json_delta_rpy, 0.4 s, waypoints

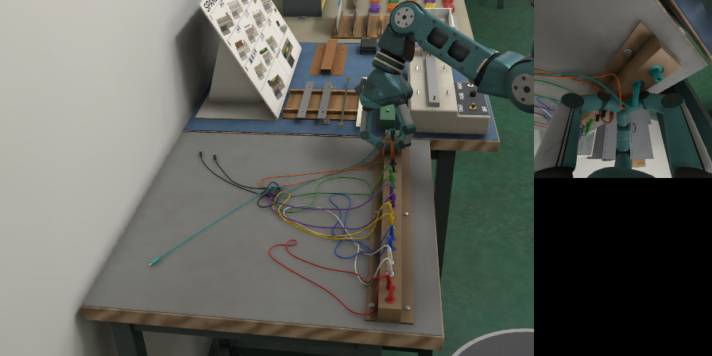R 370 -126 31, -24 34 -91, -97 -12 21, 1, tips 0 -9 135, 8 5 136, -7 4 136. Base. Camera 412 978 677, 16 -83 -54, -99 -16 -6

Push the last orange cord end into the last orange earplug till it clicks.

{"arm": {"position": {"x": 5.2, "y": -6.9, "z": -2.0}, "rotation": {"roll": -0.1, "pitch": 0.1, "yaw": -0.1}, "grip": 0.00, "thumb": {"thumb_x": 0.0, "thumb_y": 6.0, "thumb_z": -2.9}, "index": {"index_x": -7.6, "index_y": -4.8, "index_z": -3.8}, "middle": {"middle_x": 6.1, "middle_y": -3.5, "middle_z": -5.1}}}
